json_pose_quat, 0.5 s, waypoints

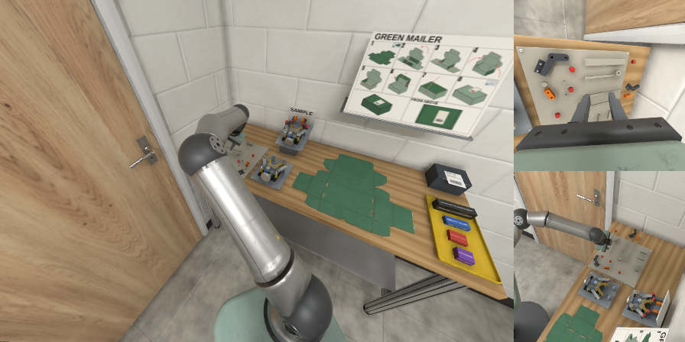R 720 4 124, 42 21 -89, 57 70 43, 33. Base. Head -21 44. Camera 9 121 627, 67 -26 -69, -36 -93 0
{"arm": {"position": [0.720, 0.004, 0.124], "rotation": [0.162, 0.343, 0.908, 0.176], "gripper": 0.033}, "base": [0.000, 0.000, 0.000], "head": [-0.365, 0.766]}

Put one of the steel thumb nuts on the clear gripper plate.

{"arm": {"position": [0.796, 0.083, 0.083], "rotation": [0.137, 0.020, 0.990, 0.015]}, "head": [-0.362, 0.765]}
